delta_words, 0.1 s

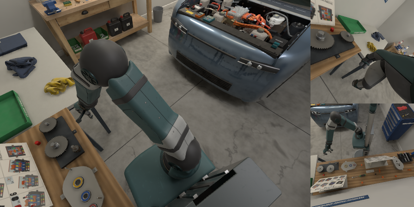R -391 701 390, 0 100 -1, -85 1 52, 50, tips 15 14 124, 24 79 125, 7 80 125. Base. Head -31 56. Camera 844, 0 83 55, 100 0 0

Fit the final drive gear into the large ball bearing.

R right 1 up 1 near 2 tipaway 0 open 1t500499500i500500500m500500500 B527500500
